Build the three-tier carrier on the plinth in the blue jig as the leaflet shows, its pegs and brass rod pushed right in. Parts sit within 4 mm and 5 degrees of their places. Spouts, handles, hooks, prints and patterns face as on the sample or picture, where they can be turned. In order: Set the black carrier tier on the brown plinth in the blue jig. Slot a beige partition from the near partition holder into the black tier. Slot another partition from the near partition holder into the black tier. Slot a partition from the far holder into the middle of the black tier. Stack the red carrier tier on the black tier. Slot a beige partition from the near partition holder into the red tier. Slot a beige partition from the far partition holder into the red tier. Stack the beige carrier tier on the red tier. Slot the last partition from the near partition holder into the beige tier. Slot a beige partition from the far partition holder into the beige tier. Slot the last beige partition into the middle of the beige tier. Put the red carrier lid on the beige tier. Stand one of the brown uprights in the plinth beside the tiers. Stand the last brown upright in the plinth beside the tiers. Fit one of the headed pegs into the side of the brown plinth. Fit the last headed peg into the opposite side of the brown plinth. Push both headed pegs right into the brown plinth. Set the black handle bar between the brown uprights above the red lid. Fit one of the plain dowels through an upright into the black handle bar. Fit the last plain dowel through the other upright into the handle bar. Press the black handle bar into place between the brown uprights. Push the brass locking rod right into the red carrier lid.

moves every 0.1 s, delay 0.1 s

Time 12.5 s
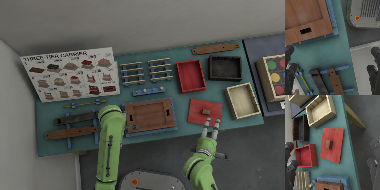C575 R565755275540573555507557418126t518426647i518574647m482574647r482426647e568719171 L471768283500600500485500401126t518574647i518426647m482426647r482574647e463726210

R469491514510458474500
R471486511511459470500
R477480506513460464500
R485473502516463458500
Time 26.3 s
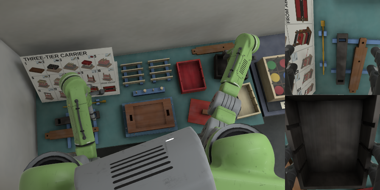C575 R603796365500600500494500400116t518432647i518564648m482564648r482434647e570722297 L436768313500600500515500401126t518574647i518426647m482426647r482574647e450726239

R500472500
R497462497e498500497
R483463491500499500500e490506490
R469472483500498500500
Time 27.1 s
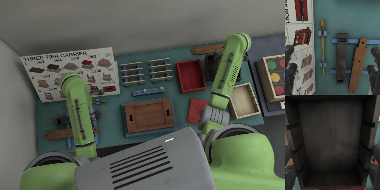C575 R585779356501600500498500400116t518432647i518564648m482564648r482434647e561727285 L436768313500600500515500401126t518574647i518426647m482426647r482574647e450726239

R454497475499497501500
R453498475499497501500
R453498474
R454498473500498501500
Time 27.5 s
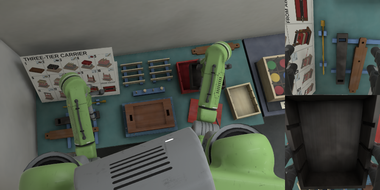C575 R565778345501600500501500400116t518432647i518564648m482564648r482434647e552730272 L436768313500600500515500401126t518574647i518426647m482426647r482574647e450726240

R455498473500497500500
R455499472499497500500
R456499471499497501500
R457499470
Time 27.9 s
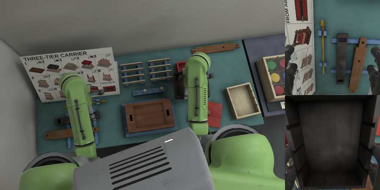C575 R546777334501600501505501400116t518432647i518564648m482564648r482434647e548731260 L436768313500600500515500401126t518574647i518426647m482426647r482574647e450726240

R457500469499498501500
R457500468499497501500
R457500468
R458500469500498501500
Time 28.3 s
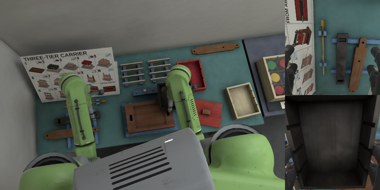C575 R528777321501600500508500400116t518432647i518564648m482564648r482434647e549730250 L436768313500600500515500401126t518574647i518426647m482426647r482574647e450726240

R458500469500497501500
R458499469
R460500471499498500500e504500501
R465500474499498500500e502501504
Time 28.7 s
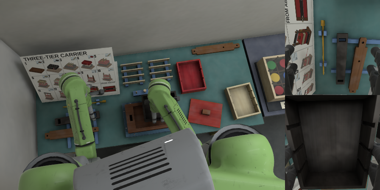C575 R510777308501600501511501401116t518432647i518564648m482564648r482434647e552729245 L436768313500600500515500401126t518574647i518426647m482426647r482574647e450726240

R474501481
R484502488499499501500
R492501493
hold
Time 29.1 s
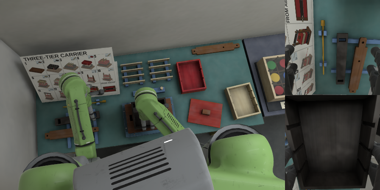C575 R500778302501600500513500401116t518432647i518564648m482564648r482434647e552729247 L436768313500600500515500401126t518574647i518426647m482426647r482574647e450726240

hold
hold
hold
R500502500
R500504500
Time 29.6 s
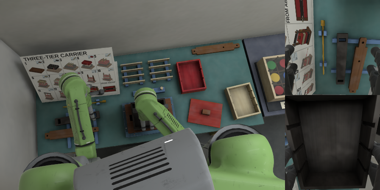C575 R500778301500600500513500401116t518432647i518564648m482564648r482434647e552729247 L436768313500600500515500401126t518574647i518426647m482426647r482574647e450726240

R501506500
R501507499
R501506499
R500504499
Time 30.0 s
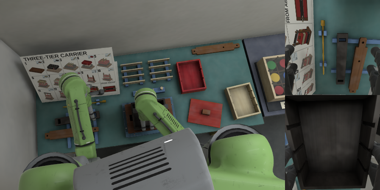C575 R500781302500600500513500401116t518432647i518564648m482564648r482434647e552730247 L436768313500600500515500401126t518574647i518426647m482426647r482574647e450726240

hold
hold
hold
R501501499t500513504i500471503m500471503r500531504
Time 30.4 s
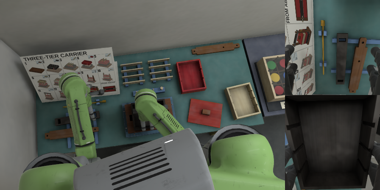C575 R500782302500600500514500401116t518432647i518564648m482564648r482434647e552730247 L436768313500600500515500401126t518574647i518426647m482426647r482574647e450726240

Rt500505501i500490502m500490502r500510502
R501500499500500500500t500499500i500501500m500501500r500499500
Ri500501500m500501500
Rt500499501i500501501m500501501r500499501
R500499500t500499501i500501501m500501501r500498501
R500494499t500496500i500505500m500505500r500495500
R500486499t500495498i500507498m500507498r500494498
R500473500i500507498
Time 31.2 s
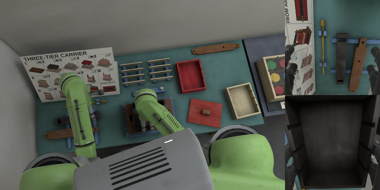C575 R500781302500600500514500401126t518427647i518569648m482570648r482429647e552730247 L436768313500600500515500401126t518574647i518426647m482426647r482574647e450726240

R500464502t500504500i500499499m500499499r500502500
R498471511t500511501i500491500m500491500r500510501
R494484521t500515501i500488500m500487500r500514501
R492493528t500511500i500488500m500488500r500512500
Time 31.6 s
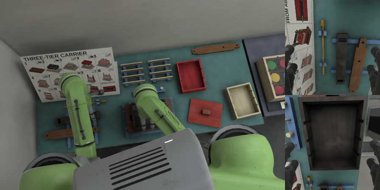C575 R499769304500600500514500401125t518429647i518570647m482570647r482429647e550725249 L436768313500600500515500401126t518574647i518426647m482426647r482574647e450726240

R492498529t500507500i500489500m500488500r500511500
R492499529t500505500i500488500m500488500r500511500
R492500529t500504500i500488500m500488500r500511500
R492501528t500506500i500488500m500488500r500511500
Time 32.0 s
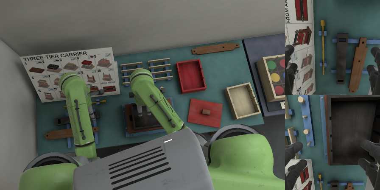C575 R496767316500600499513499401097t518442647i518555647m482554647r482445647e542724258 L436768313500600500515500401126t518574647i518426647m482426647r482574647e450726240

R492502528t500507500i500488500m500488500r500511500
R492504528501499501500t500509500i500488500m500488500r500511500
R493506528t500509500i500488500m500488500r500512500
R493508527t500509500i500488500m500488500r500512500
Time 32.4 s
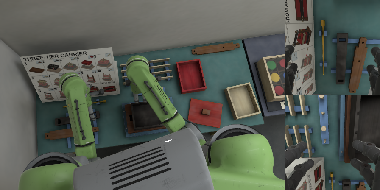C575 R492768329500600499514499401074t518450647i518541647m482540647r482458647e536724268 L436768313500600500515500401126t518574647i518426647m482426647r482574647e450726240

R493510526t500509500i500488500m500488500r500512500
R493512525t500510500i500488500m500488500r500512500
R493513525t500512500i500488500m500488500r500513500
R493514524t500512500i500494500m500495500r500511500
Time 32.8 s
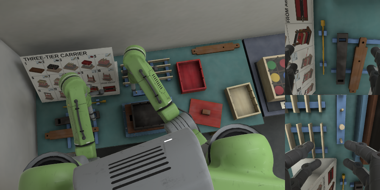C575 R489773341500600499514499401048t518462647i518526647m482525647r482472647e531724278 L436768313500600500515500401126t518574647i518426647m482426647r482574647e450726240

R494514524t500513500i500494500m500495500r500506500
R494515525t500513500m500497500r500504500
R494514525t500503499i500493498m500493498r500507498
R494513523t500509496i500483494m500483494r500517494
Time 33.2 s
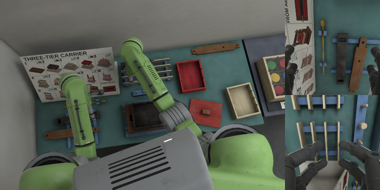C575 R486779352500600499514499401024t518479647i518518647m482518647r482482647e526722287 L436768313500600500515500401126t518574647i518426647m482426647r482574647e450726240

R495512520t500502499i500498499m500498499r500502499
R496509514t500509498i500493497m500494497r500506497
R498505508t500499502i500509503m500508503r500491503
R499501503501500500500t500499502i500507503m500507503
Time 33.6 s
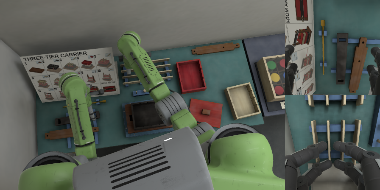C575 R483785361500600499514499401009t518485645i518510644m482510644r482491644e522719295 L436768313500600500515500401126t518574647i518426647m482426647r482574647e450726239

hold
Ri500503501
R501500499
R501501499
